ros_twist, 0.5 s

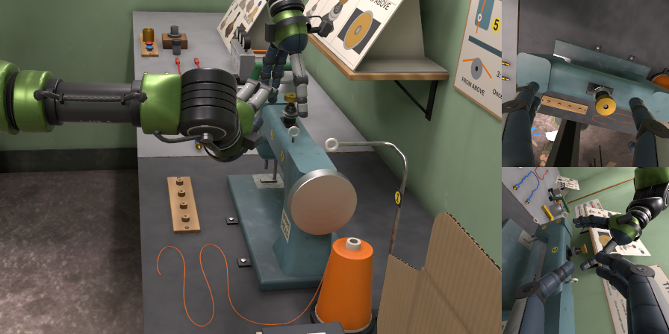R 608 -92 267, 55 83 -5, 20 -7 98, 29, tips 0 -24 145, 12 23 146, -12 23 146. L 678 28 250, 4 1 -100, 18 -98 -1, 126, tips 0 75 145, 12 -74 147, -12 -74 146. Base. Camera 413 -1010 618, 18 88 -44, 98 -17 5

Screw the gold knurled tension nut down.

right_twist: {linear: {x: 0.000, y: 0.000, z: 0.000}, angular: {x: 0.00, y: 0.00, z: 0.00}}
right_gripper: {position: 0.030}
right_thumb: {thumb_x: 0.000, thumb_y: 0.000, thumb_z: 0.000}
right_index: {index_x: 0.000, index_y: 0.000, index_z: 0.000}
right_middle: {middle_x: 0.000, middle_y: 0.000, middle_z: 0.000}
left_twist: {linear: {x: -0.035, y: 0.042, z: 0.011}, angular: {x: -0.03, y: 0.06, z: 0.43}}
left_gripper: {position: 0.126}
left_thumb: {thumb_x: 0.000, thumb_y: 0.000, thumb_z: 0.000}
left_index: {index_x: 0.000, index_y: 0.000, index_z: 0.000}
left_middle: {middle_x: 0.000, middle_y: 0.000, middle_z: 0.000}
cmd_vel: {linear: {x: 0.000, y: 0.000}, angular: {z: 0.000}}
